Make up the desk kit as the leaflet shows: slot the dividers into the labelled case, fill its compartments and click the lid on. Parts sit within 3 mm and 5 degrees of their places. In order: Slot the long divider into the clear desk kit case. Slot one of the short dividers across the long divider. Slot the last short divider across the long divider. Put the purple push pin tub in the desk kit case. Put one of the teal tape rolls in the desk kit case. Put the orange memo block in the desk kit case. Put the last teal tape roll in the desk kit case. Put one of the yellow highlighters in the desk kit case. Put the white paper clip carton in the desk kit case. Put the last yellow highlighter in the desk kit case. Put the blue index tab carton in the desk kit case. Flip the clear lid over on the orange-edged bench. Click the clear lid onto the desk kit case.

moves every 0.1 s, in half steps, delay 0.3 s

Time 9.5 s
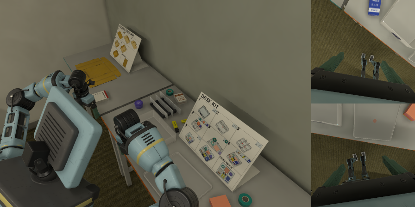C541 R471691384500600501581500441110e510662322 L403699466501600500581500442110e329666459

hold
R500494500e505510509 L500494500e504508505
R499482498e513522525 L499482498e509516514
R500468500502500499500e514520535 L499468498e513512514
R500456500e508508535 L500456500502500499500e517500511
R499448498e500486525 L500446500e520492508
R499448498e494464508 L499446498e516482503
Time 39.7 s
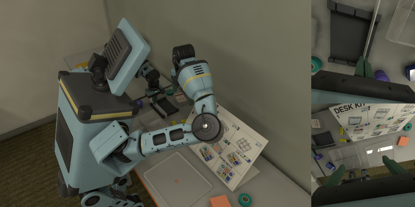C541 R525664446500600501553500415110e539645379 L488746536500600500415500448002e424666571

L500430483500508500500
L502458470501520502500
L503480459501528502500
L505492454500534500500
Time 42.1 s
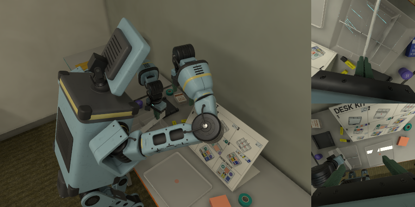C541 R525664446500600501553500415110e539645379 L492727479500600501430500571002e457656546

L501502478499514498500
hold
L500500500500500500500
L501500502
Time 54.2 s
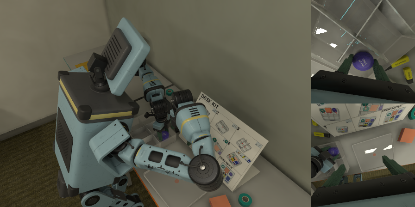C541 R521700421500600500553500415110e533660346 L501747463506600497555499584057e468670532

hold
L500502500500500500510
L500502500500500500509
L500502500
hold
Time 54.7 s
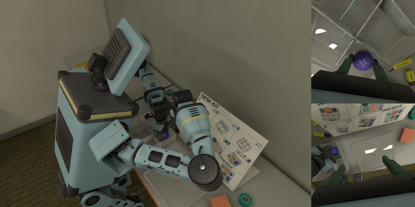C541 R521700421500600500553500415110e533660346 L501749463507600497555499584057e468671532

hold
hold
L500470500
L501438502500500500515e494456506
L501422510
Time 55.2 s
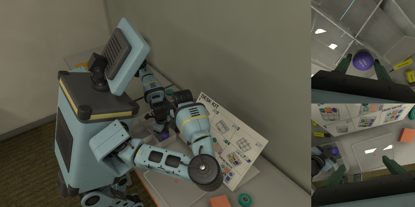C541 R521700421500600500553500415110e533660346 L501749463507600497555499584066e468672532

L502424518500496500500
L505446532499482503500
L506472547499470503500
L507490557501466502500
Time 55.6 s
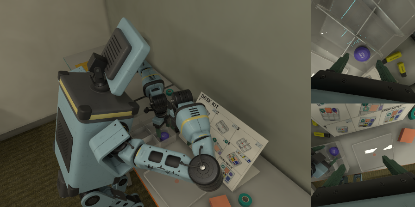C541 R521700421500600500553500415110e533660346 L501736464507600497554498584081e467664534

L507498563501464502500
L509500567498464501500
L509500569498464501500
L507500568501464502500
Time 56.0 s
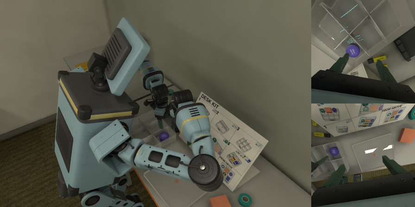C541 R521700421500600500553500415110e533660346 L502730475506600498534499594081e462660540

L507500568501464502500
L509500567500464500500
L509500567500464500500
L509500569501466502500e473494524
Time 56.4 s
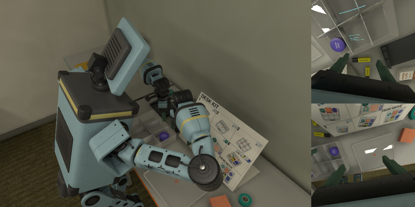C541 R521700421500600500553500415110e533660346 L504730490506600499507501600081e455660549

L509500567499466503500
L509498567499464503500
L509498567500464500500
L509500567500464500500
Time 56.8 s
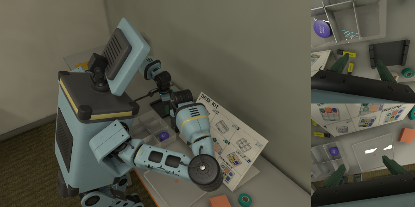C541 R521700421500600500553500415110e533660346 L506730505505600500480501598081e448660556

L507500568501464502500
L507500568501466502500
L509500567500466500500
L509500567500464500500
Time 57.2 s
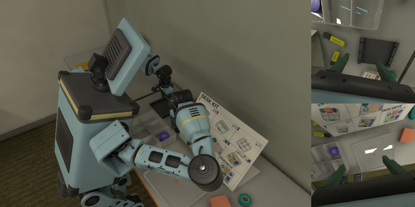C541 R521700421500600500553500415110e533660346 L507729520504600500453502588081e442660561

L509500567499464503500
L509500567499464503500
L509498567500464500500e491498505
L509498567500464500500e492494503
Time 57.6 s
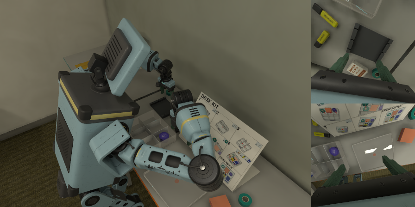C541 R521700421500600500553500415110e533660346 L509729535503600501431502572081e438662564

L509498567500466500500e494498502
L507502568501466502500e501508502
L509502567501464502500
L509498567501464502500
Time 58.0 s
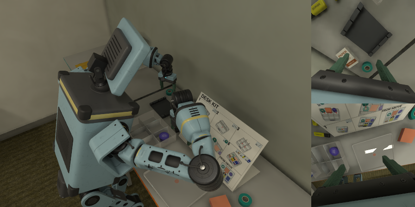C541 R521700421500600500553500415110e533660346 L511729550502600500414502550081e436662565

L508496565500466500500
L507500557500470500500
L505500545500476500500
L502500525500486500500
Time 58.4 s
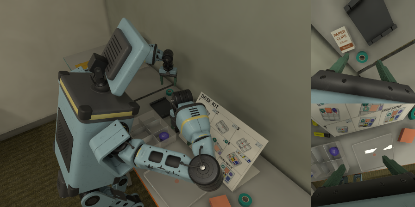C541 R522700421500600500553500415110e533660346 L513729565500600500403500525081e436663565

L501500508
hold
hold
hold
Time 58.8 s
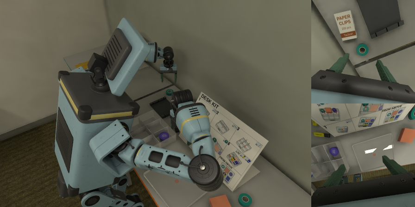C541 R522700421500600500553500415110e533660346 L513729573500600499401500510081e437665564

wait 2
L502526499
L503552501
L503570501501500502500
L504570499
L504564499
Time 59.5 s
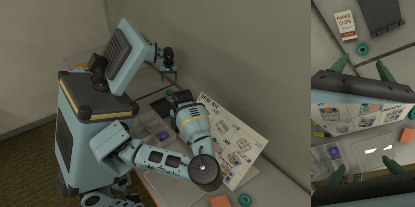C541 R521700421500600500553500415110e533660346 L514731573500600500401500510081e438666564

L502554499
L500544500
L500536500
L500520500
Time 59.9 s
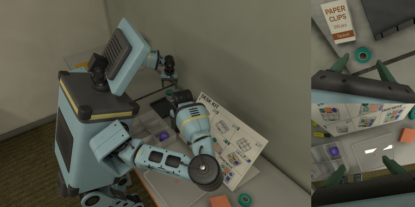C541 R522700421500600500553500415110e533660346 L514746573499600500401499510081e440674563

hold
hold
L500500500502500499460
L500500500502500499460
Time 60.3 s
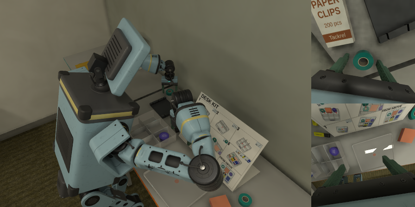C541 R522700421500600500553500415110e533660346 L514754573499600500401499510081e441678562

L500500500500500500460
L500500500498500501460
L500500500500500500490
L500500500500500500490
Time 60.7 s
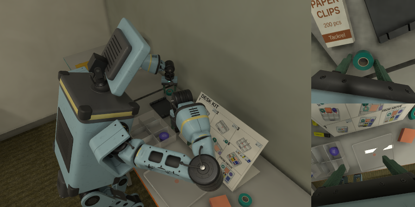C541 R521700421500600500553500415110e533660346 L514754573500600501401500510057e441678562

L500500500500500500490
hold
hold
hold
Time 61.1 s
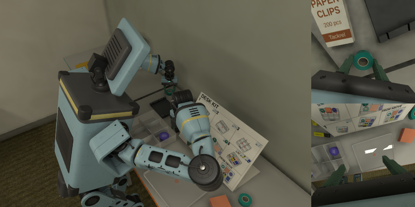C541 R521700421500600500553500415110e533660346 L514754573500600500401500510054e441678562

hold
L500470500
L500436500
L499412498e491448505
L495408493
L484422467498496501500
L469448437498494501500
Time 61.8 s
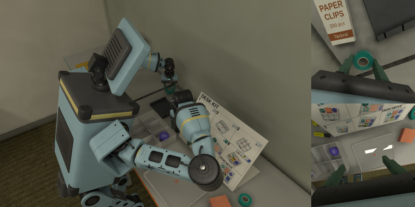C541 R522700421500600500553500415110e533660346 L515747574500600501401500510054e440674563

L459476419500494500500
L456496410500492500500
L454506406498492501500
L454506406498492501500
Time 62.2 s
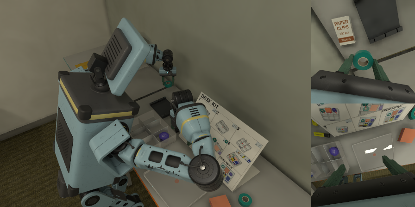C541 R522700421500600500553500415110e533660346 L511730566500600500400500508054e435663566

L454506404498492501500e492484501
L454506404498492501500
L456506403498492501500
L454506406498492501500
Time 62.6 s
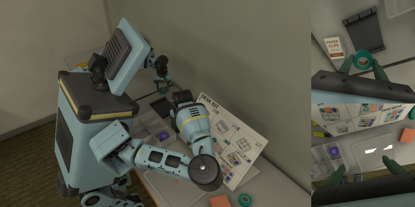C541 R522700421500600500553500415110e533660346 L501730546501600501400501502054e429660568

L454506406498492501500
L455506408498492501500
L458504409498492501500e531486481
L460504415501494502500
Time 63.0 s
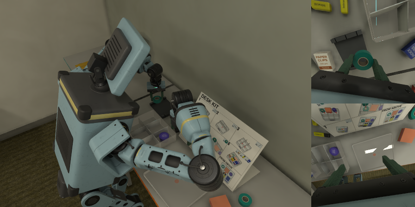C541 R521700421500600500553500415110e533660346 L491731525501600500400501496054e429658567

L468504433501496502500
L478502455498496501500
L488502477
hold
